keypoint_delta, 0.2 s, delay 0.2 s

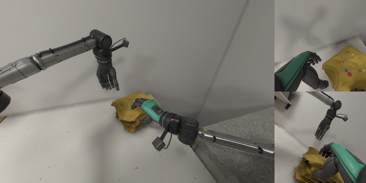R 4 341 347, -47 74 48, -46 -67 58, 55, tips 15 12 124, 21 81 125, 4 82 125, -13 83 122, -28 85 110. L -113 258 450, 29 93 -25, 50 -36 -79, 70, tips 15 -4 125, 21 -89 125, 4 -90 125, -13 -90 121, -28 -92 108. Base. Head -2 22. Camera 1270, 0 53 85, 100 -1 0

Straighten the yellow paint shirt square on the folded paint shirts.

R493492509504502493505514491t500500501m500500500r500500500l500500499 Lt500500500i500500500m500500500r500500500l500501500 B500500500
